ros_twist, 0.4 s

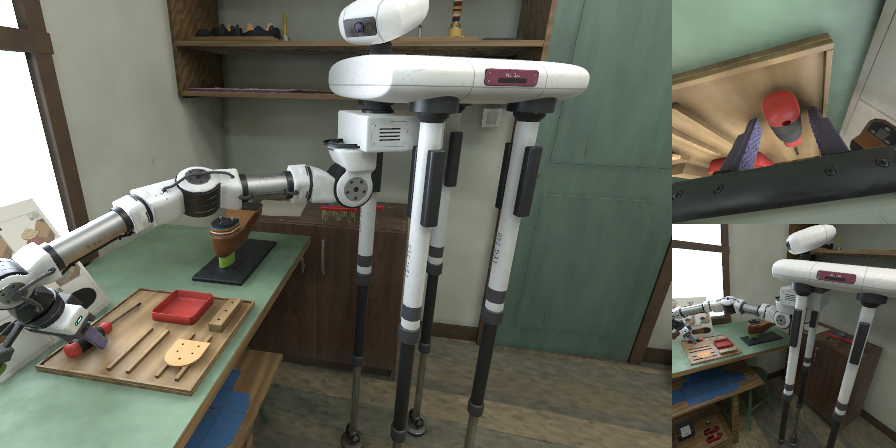R 843 116 26, -25 -44 -86, 87 -49 0, 56. Base. Camera 567 874 521, -30 -89 -35, -95 31 2

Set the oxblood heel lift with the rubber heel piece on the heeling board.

twist: {linear: {x: 0.000, y: 0.000, z: 0.036}, angular: {x: 0.00, y: 0.00, z: 0.00}}
gripper: {position: 0.056}
cmd_vel: {linear: {x: 0.000, y: 0.000}, angular: {z: 0.000}}
